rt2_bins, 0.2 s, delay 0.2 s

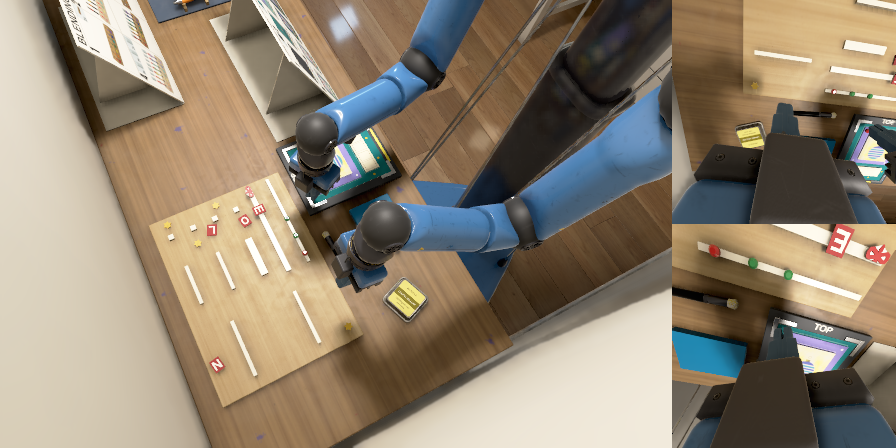R 457 -93 58, 1 1 -100, 45 -89 -1, 1. L 502 131 135, 21 -1 -98, -4 -100 0, 0. Base. Camera 686 329 1022, -23 -32 -92, -89 45 6

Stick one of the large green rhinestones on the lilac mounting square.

0 149 145 130 128 127 114 197 128 128 128 128 128 128 254 128 128 128
